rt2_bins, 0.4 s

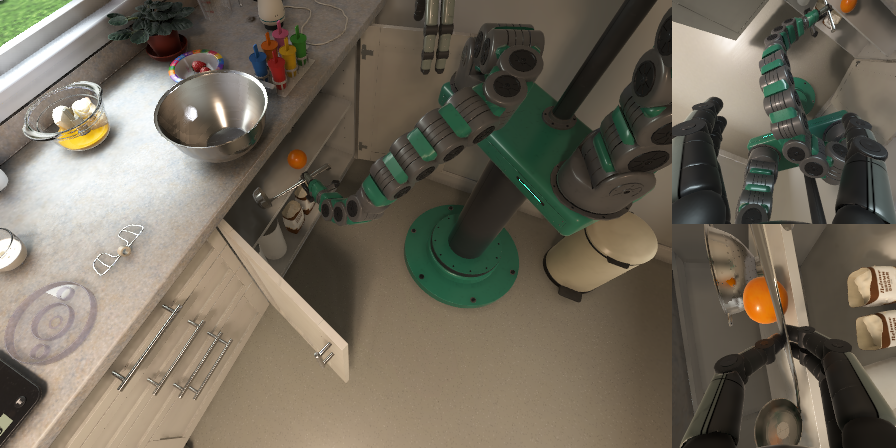R 612 -362 391, 13 -93 -34, -9 33 -94, 0, tips 0 -7 145, 12 4 145, -12 8 148. L 434 -49 1048, 0 0 -100, -40 -92 0, 126, tips 0 75 145, 12 -74 147, -12 -74 147. Camera 804 401 1395, -19 -46 -87, -90 43 -4

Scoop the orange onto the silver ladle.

0 125 132 148 118 126 127 255 128 128 128 128 128 128 128 127 128 128 128 128 128 128 128 0 128 128 128 128 128 128 128 128 128
